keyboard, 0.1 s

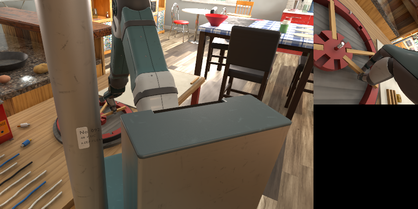R -182 573 943, 15 98 9, -57 1 82, 0, tips 15 35 124, 16 57 125, 7 45 63. Base. Camera 617, 2 49 87, 100 -5 0

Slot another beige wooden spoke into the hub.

> f2 x1
